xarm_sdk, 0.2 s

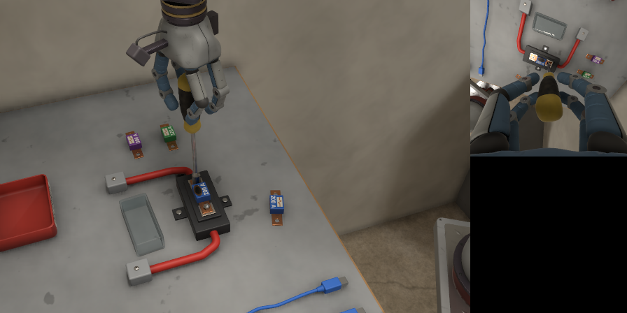R 847 -21 213, 0 0 -100, 83 -56 0, 27, tips 19 -21 146, 18 21 146, -18 22 146, -18 -21 146. Base. Camera 643 572 715, 16 -69 -70, -97 -23 0
arm.set_servo_cartesian([847.2, -21.0, 213.0, 179.9, 0.1, 55.9])
arm.set_gripper_position(182)
arm.move_thumb(18.8, -21.5, 146.4)
arm.move_index(18.4, 21.5, 146.3)
arm.move_middle(-18.4, 21.7, 146.1)
arm.move_ring(-18.4, -21.4, 146.3)
base.move(0.0, 0.0, 0.0)

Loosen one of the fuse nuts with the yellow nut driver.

arm.set_servo_cartesian([847.2, -21.0, 213.0, 179.9, 0.1, 56.0])
arm.set_gripper_position(63)
arm.move_thumb(18.8, -11.5, 146.4)
arm.move_index(18.4, 13.5, 147.3)
arm.move_middle(-18.4, 14.7, 147.1)
arm.move_ring(-18.4, -13.4, 147.3)
base.move(0.0, 0.2, 0.0)
